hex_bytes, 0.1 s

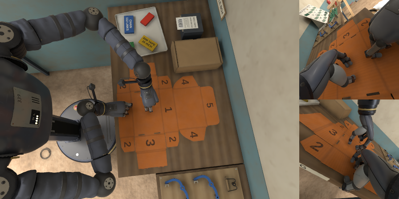R -137 900 165, 16 99 3, 98 -16 12, 30, tips 16 15 107, 16 76 108, 6 44 74, -10 40 66, -21 39 59. L -12 885 188, 1 100 1, -29 0 96, 31, tips 15 -21 124, 23 -68 125, 7 -67 124, -10 -41 58, -22 -41 53. Base. Camera 902, 0 97 23, 100 0 0

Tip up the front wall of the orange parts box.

8008147DD78E8047F6D55801812802800800800800800800800800800800800800800800800800800800D528007D07FE7FF81E7FD80081C8008057F67F4800800800800800800
